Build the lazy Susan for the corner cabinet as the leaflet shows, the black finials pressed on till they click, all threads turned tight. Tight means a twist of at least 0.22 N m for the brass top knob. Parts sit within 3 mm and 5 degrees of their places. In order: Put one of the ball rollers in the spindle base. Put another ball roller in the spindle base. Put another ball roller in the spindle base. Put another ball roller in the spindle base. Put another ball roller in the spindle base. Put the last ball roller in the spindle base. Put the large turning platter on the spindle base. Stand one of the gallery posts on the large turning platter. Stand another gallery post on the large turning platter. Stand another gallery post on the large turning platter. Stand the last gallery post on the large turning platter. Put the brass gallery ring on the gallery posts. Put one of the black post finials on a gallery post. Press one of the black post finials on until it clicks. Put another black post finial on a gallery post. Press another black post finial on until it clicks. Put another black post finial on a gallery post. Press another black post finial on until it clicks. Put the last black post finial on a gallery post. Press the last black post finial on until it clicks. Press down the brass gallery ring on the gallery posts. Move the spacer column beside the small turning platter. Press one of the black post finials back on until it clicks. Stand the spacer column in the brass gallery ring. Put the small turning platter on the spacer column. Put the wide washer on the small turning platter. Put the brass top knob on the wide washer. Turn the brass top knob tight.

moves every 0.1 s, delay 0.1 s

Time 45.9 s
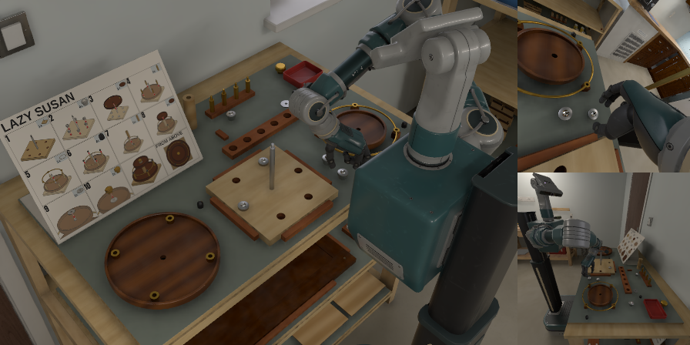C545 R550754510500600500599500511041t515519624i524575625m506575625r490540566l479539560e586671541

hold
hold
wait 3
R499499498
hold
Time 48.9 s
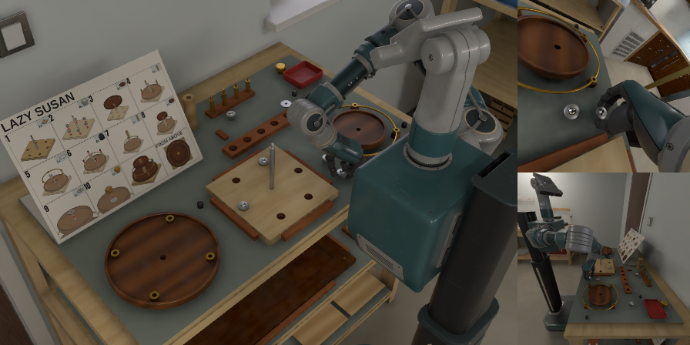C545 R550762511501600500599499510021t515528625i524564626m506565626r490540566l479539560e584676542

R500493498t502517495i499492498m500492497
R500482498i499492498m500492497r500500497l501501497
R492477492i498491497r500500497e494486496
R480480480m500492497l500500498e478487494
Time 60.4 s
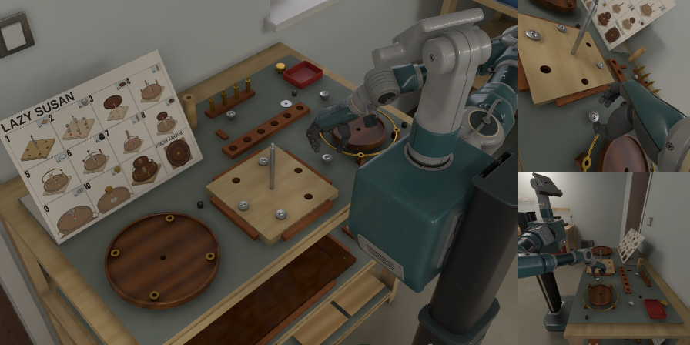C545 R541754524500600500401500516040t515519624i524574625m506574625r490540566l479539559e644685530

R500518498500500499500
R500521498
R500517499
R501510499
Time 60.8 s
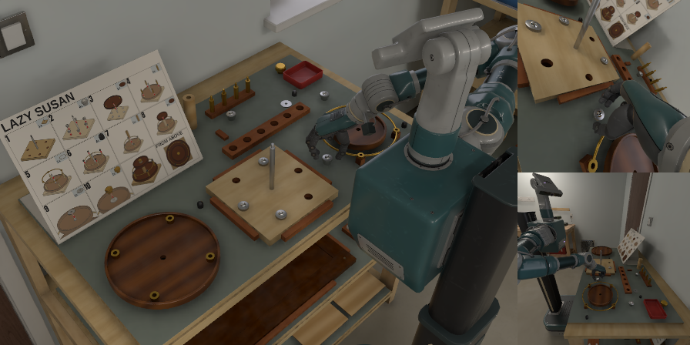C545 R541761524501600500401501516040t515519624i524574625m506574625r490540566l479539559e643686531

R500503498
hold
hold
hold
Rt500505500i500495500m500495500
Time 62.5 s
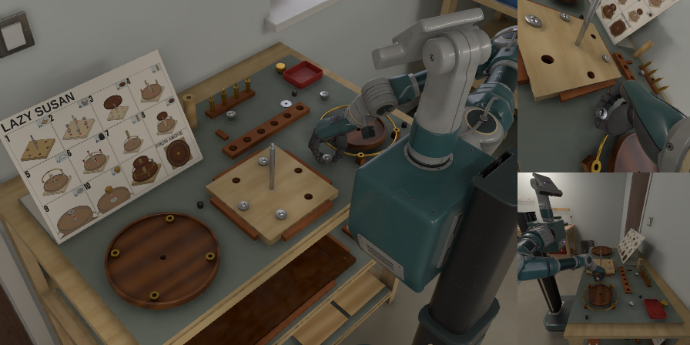C545 R541762524501600500401501516020t515529624i524563625m506564625r490540564l479539558e642687531

R499481498500502500500t501517495i498491497m500491497r500500497l501501497
R496475496500506500500
R493480495500512500500r500500497
R490488494500517500500m499491497r500500497l500500498
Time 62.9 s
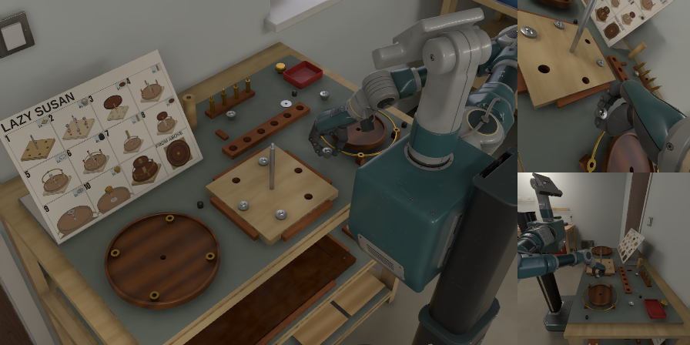C545 R541756523501600500402501520019t515529624i524563625m507563625r490540561l479540555e643686531

R489494494500519500500
R489497494500519500500e477494512
R489498494500519500500r500501498l500501498e474493513
R489499494500519500500
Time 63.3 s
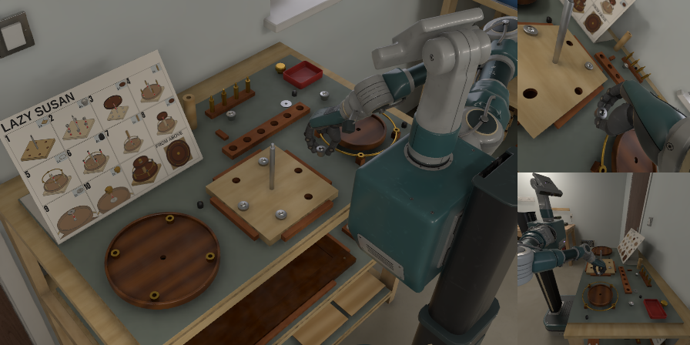C545 R536753521501600499412501548019t515529624i523563625m506563625r490540558l479540553e635684535

R489500493500519500500
R489500493500519500500r499501499l500501499
R489500493500519500500
R489500494500519500500
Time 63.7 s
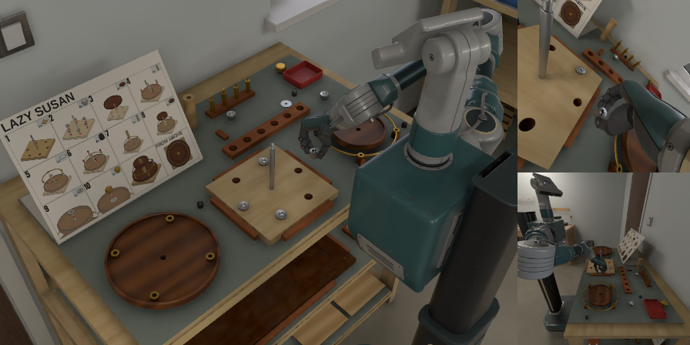C545 R532753519500600499429501570019t515529624i523563625m506563625r490541556l478541551e622683540

R490500494500519500500r500502500
R490499493500519500500
R491499493500519500500
R491500493500519499500
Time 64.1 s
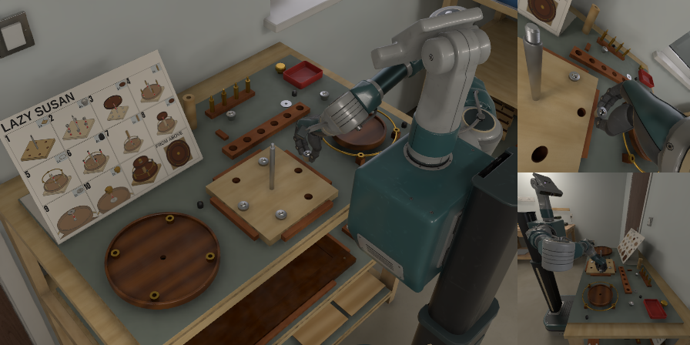C545 R528753517500600499448500585019t515529624i523563625m506563625r490543556l478542551e606683543

R492500493500519499500e465499501
R492500492500519500500
R494499492501519500500
R495500492500519499500
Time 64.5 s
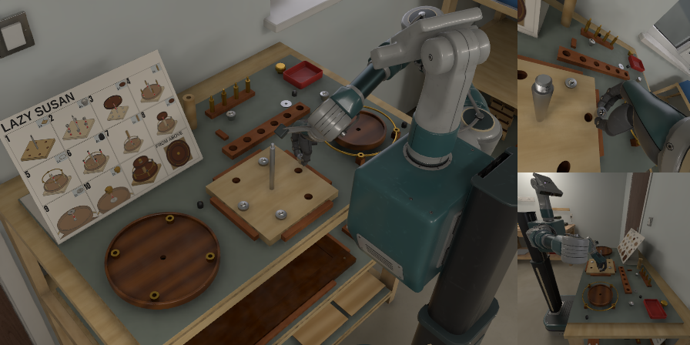C545 R524753514500600500477500597019t515529624i523563625m506563625r490543556l478542551e591683543

R495500491500519500500e470497495
R495500491500519500500e469486493
R495499491500519500500e471479492
R496499491500519500500e472478490
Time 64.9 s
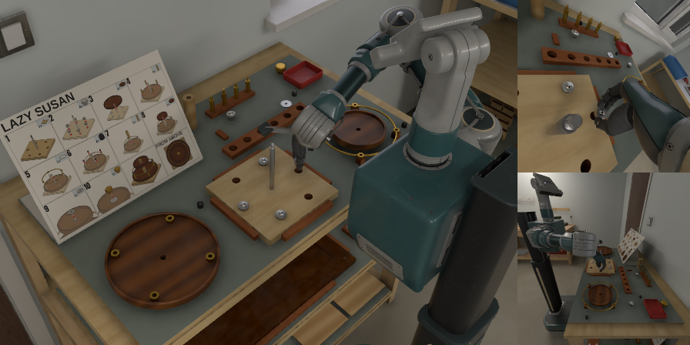C545 R522753511500600500505500600019t515529624i523563625m506563625r490543556l478542551e578682541

R497500491500519499500t500517495r500500499e475478490
R498500490499519499500e476478488
R499499490499519500500e480480488
R499499490500519500500e483489491
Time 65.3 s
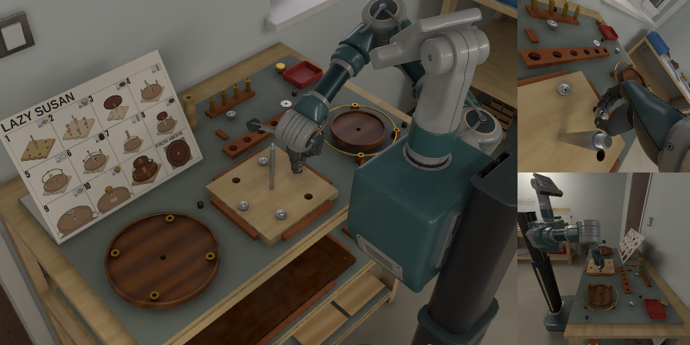C545 R521753508500600500533500594019t515529624i523563625m506563625r490543556l478542551e566673536

R500500490500519500500e484493491
R501500489500519500500e486491491
R501499489500519500500
R502499488500519499500
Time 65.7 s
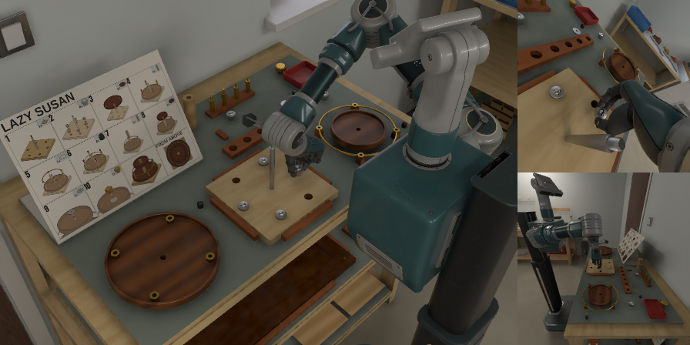C545 R521753504499600500558500582019t515529624i523563625m506563625r490543556l478542550e559668532

R503499489499519499500
R503500489499519500500
R503500488500519500500
R503500488500519500500
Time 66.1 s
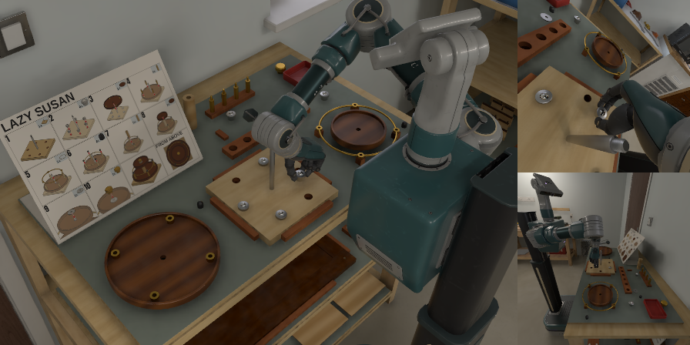C545 R522753500500600500576500565019t515529624i523563625m506563625r490543556l478542550e557670531

R504500488500518500500
R504500488500519500500
R504499488499519500500
R504499488499519500500e501502501
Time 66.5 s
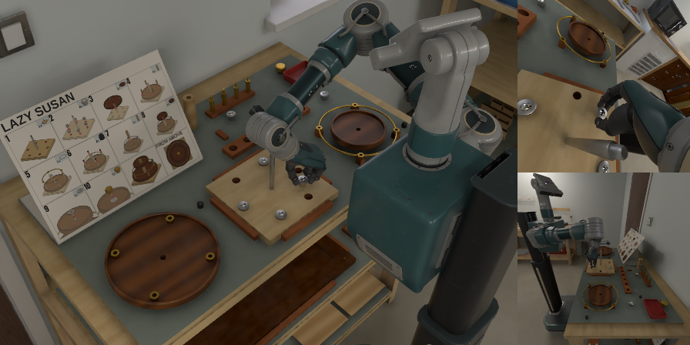C545 R524753495500600501592500538019t515529624i523563625m506563625r490543556l478542550e556672531

R504500489500519500500
R503500489500519500500
R503500488499518500500
R503501490499515500500
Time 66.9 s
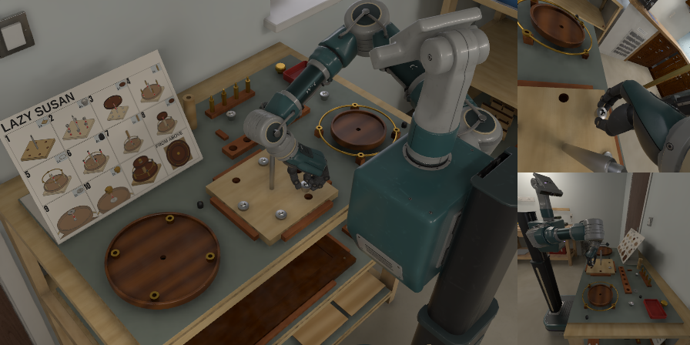C545 R526753491500600500599500511019t515529624i523563625m506563625r490543556l478542550e556673532

R502504493500511500500
R501504495500507500500
hold
Rt500517495i499492498m500491496
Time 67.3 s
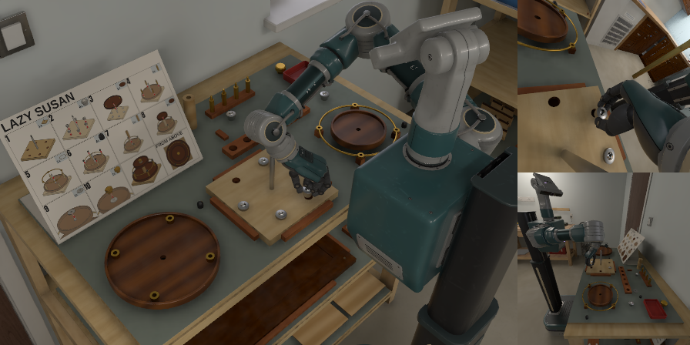C545 R527754488500600500600500497019t515529624i523563625m506563625r490543556l478542550e557675532

R500500499
hold
hold
hold
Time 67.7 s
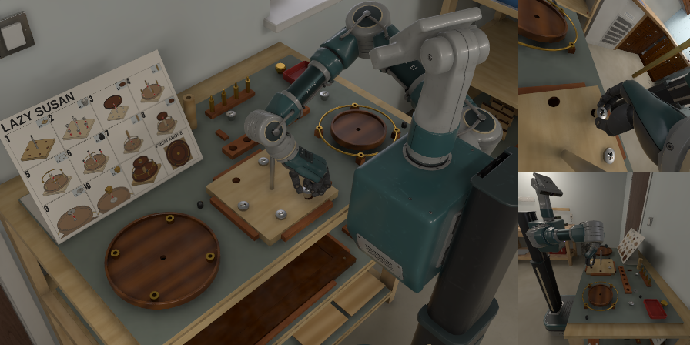C545 R527754489500600500600500497019t515529624i524563625m506563625r490543556l478542550e557675533

R502502500500500498500
R503505502499500496500
R502508502
R501509500
hold
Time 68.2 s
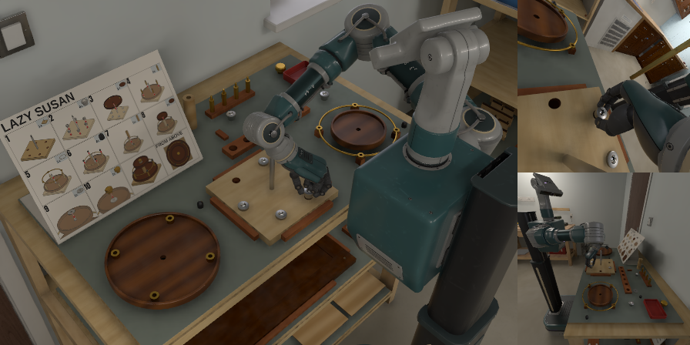C545 R528756489503600499600497497019t515529624i524563625m506563625r490543556l478542550e557677533

hold
R500500499
hold
hold
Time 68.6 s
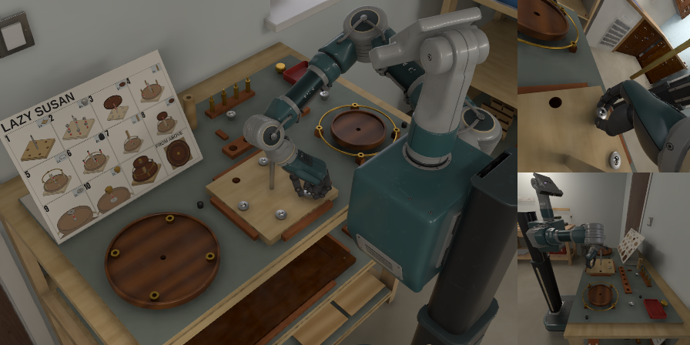C545 R528758489503600499600497497019t514529624i524562625m506563625r490543556l478542550e557677533

hold
Rt500509498i500496499m500495498
Rt500499500i500499500m500499500
Ri500501500m500501500
Rt500499500i499502500m500502500
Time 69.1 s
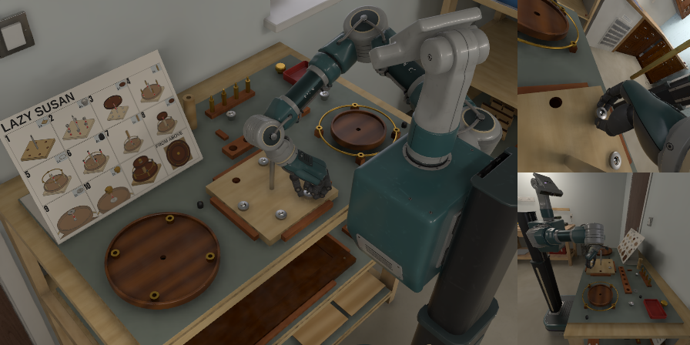C545 R528758490503600499600497497020t514528624i524563625m506563625r490543556l478542550e557677533

Rt500499500i500503500m500503500
Rt500498500i500503500m500503500
Rt500492500i500509500m500508500r500499504l500499503
Ri500509500m500509500
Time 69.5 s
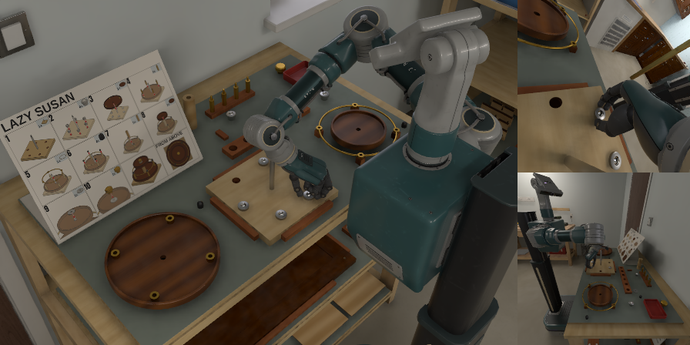C545 R528758490503600499600497497025t514526624i524566626m506566626r490543556l478542550e557677533

Rt501494500m500507500r500498507l501498506
Rl500499503
Rr500500504
Rr500500502l500500502
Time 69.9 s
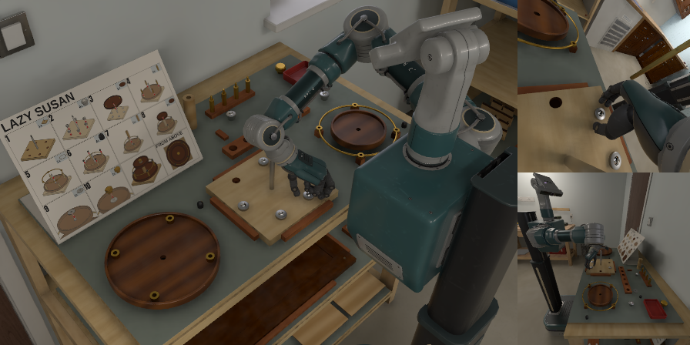C545 R528758490503600499600497497041t515519624i524574626m506575626r490541562l479540556e557677533

R500493498r500500502
R500481499
R496471505500498500500r500500502l500500502
R490466515500494500500
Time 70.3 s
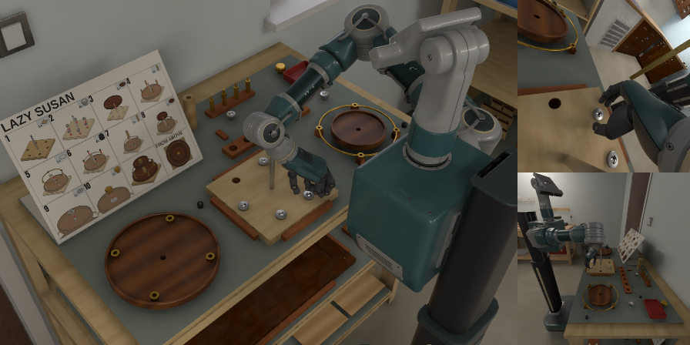C545 R528755490503600499600497497041t515518624i524575626m506575626r490541565l478539558e558675533

R483472526500489500500e501475494
R477485536500486500500r500499500l501500501e497477492
R473495542501484500500e492487492
R472500544501483501500e490489491
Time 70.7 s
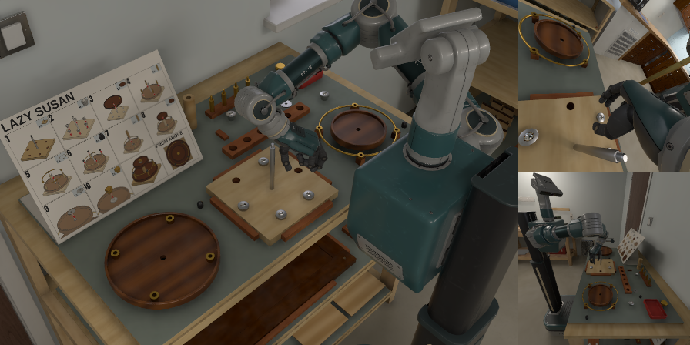C545 R521744500503600498599497511041t515518624i524575626m506575626r490541566l478539559e558666531

R472501544501482501500e490493492
R472500544501482501500e491499494
R472500544501483501500
R472501544501483501500
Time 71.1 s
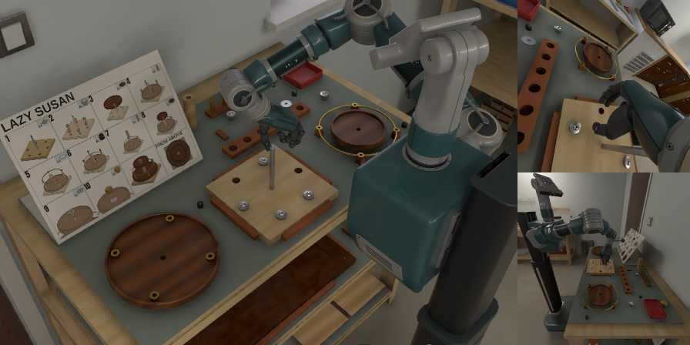C545 R510744516503600499595498532041t515518624i524575626m506575626r490540566l479539560e555664528

R472501544501482501500
R472501543501482501500
R472501543502483501500
R472501544502483502500
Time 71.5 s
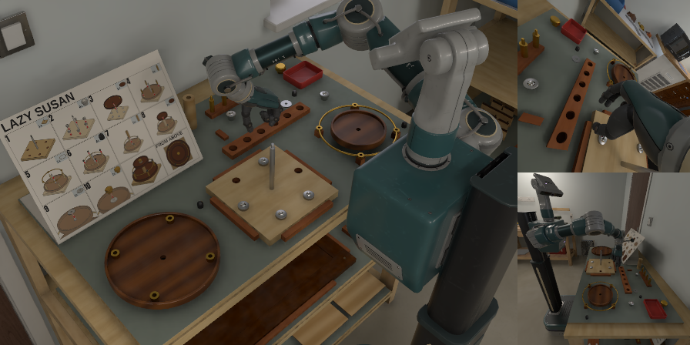C545 R496744537502600499582499557041t515518624i524575626m506575626r490540566l479539560e551667526

R472501544501482502500
R473501544501482501500
R474505541501483501500e486525496
R476514537501485501500e487532495
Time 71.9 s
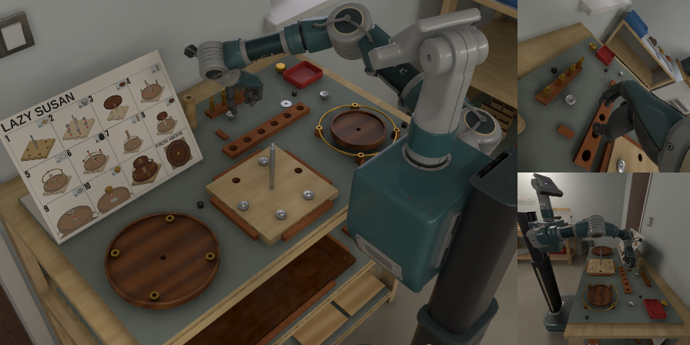C545 R484744556501600499565500576041t515518624i524575626m506575626r490540566l479539560e546672524

R483522527501489501500
R491525513
R497519502
R500509499
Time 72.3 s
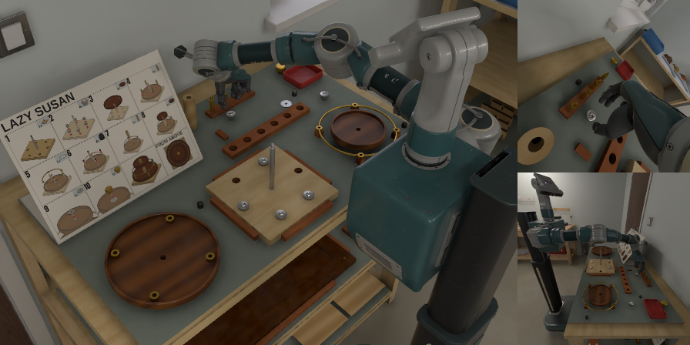C545 R477751568501600499553500585041t515518624i524575626m506575626r490540566l479539560e541683522

hold
hold
hold
R500500498
hold
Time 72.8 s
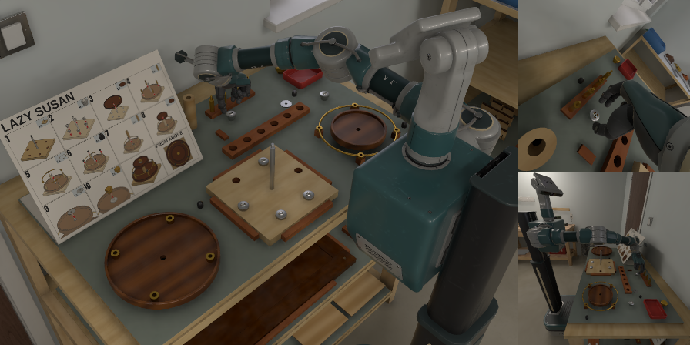C545 R477754568500600500553500585041t515518624i524575626m506575626r490540566l479539560e541684522

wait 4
R501499498
hold
R501499498
hold
hold
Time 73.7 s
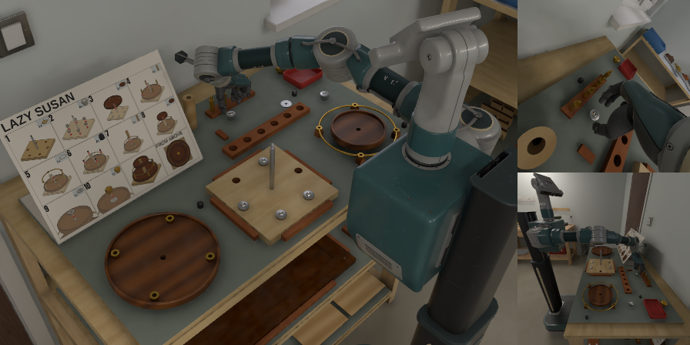C545 R477754568500600500553500585041t515518624i524575626m506575626r490540566l479539560e541684522

R501508499
R501517500501500499500
R500521500
R499517499
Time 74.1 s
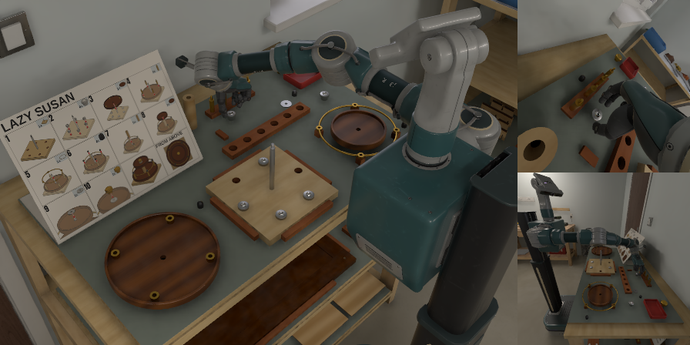C545 R477757568501600500553499585041t515518624i524575626m506575626r490540566l479539560e540686522

R501509499500500500500
hold
R501499498
R500499498
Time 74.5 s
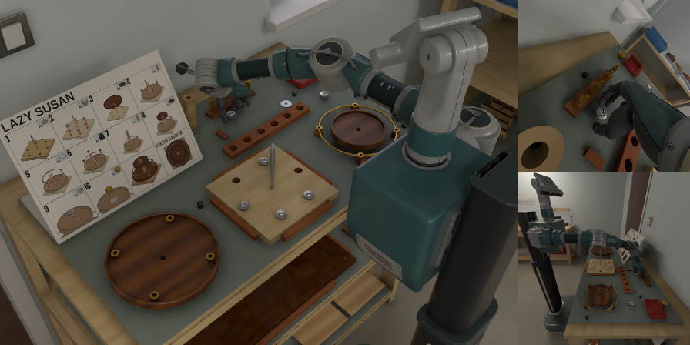C545 R477762569501600500553499585041t515518624i524575626m506575626r490540566l479539560e539689521

hold
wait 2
Rt500505500i500494500m500494500
hold
Rt500505500i500494500m500494500
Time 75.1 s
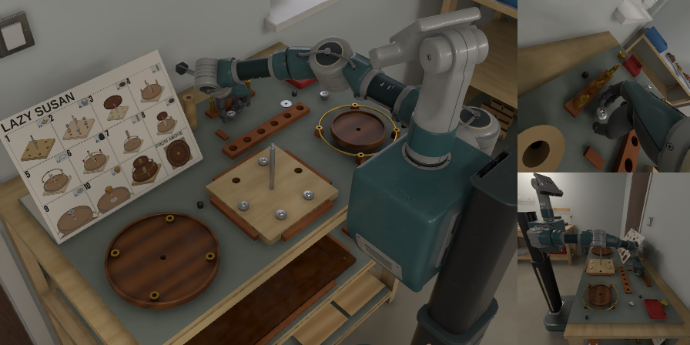C545 R477762568501600500553499585037t515520625i524572626m506572626r490540566l479539560e539689521

Rt500505500i500494500m500494500
Rt500504500i500494500m500494500
Rt500505500i500494500m500494500
Rt500505500i500494500m500494500
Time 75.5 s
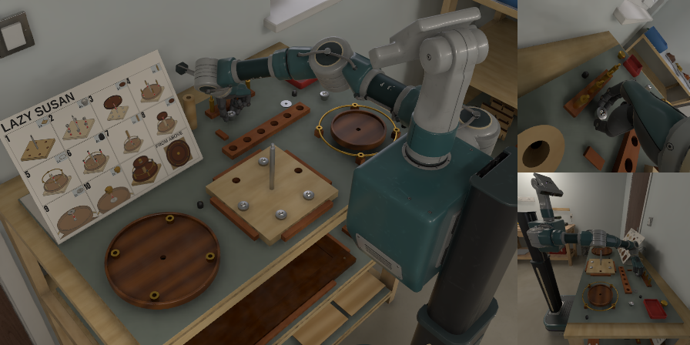C545 R477762568501600500553499585024t515526625i524564626m506565626r490540566l479539560e539689521

Rt499500500i500494500m500499500
Rt500506498i499497499m500497498l500500499
Rt501514496i498495498m500494497r500500497l500500497
Rt502518495i498495497m500493497
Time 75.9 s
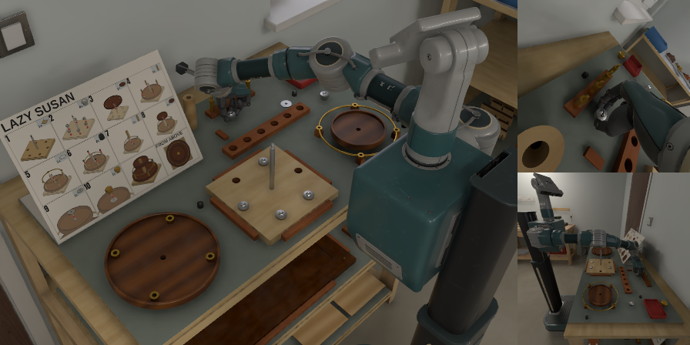C545 R477762568501600500553499585021t515526625i524561626m506563625r490540566l479539559e539689521

Rt502513497i499495498m500494498r500500497
R501492498r500500497l501501498
R501480497500499500500i499494498r500500497l501501498
R501475493500495500500t501513497r500500497l501501498
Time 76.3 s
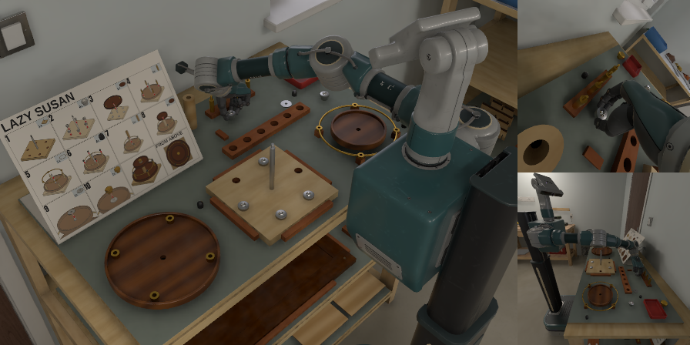C545 R477760568501600500553499585020t516528624i524562625m506563626r490540562l479540556e539689521

R501480485500488500500m500493497r500500497l500500498
R501489480500483500500l500500498
R502495478500482500500t501514496i499493498r500501497l500500498e520489513
R501498478500481500500l500500498e519497513
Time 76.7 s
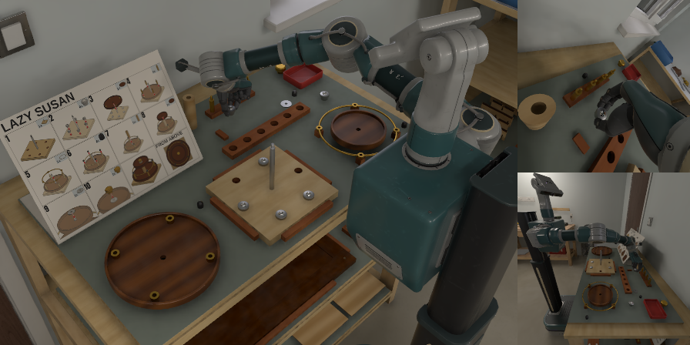C545 R477753563501600500536499593020t516528624i523562625m507563625r491540559l479540553e546680526

R501498478500481500500t501515496l500501498
R501499478500482500500m499493497r499501499
R502499477500482500500l500501499
R501499477500481500500t501515496r499502499
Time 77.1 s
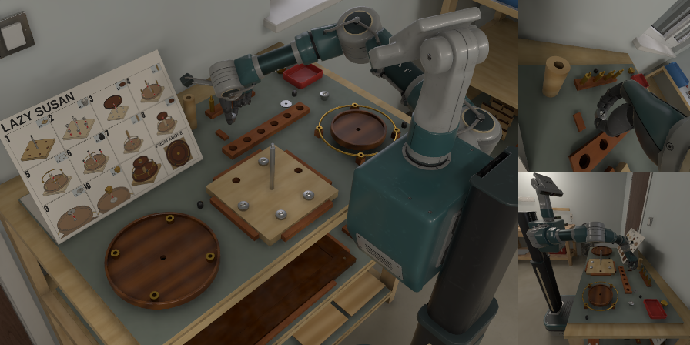C545 R478753554501600501510499599019t516528624i524562625m506563625r490541557l478541551e553677530

R501499478500481500500t501516496i499492498m500492497
R502500478499482500500t501516495
R502499479499482500500
R501499478500482500500t501517495
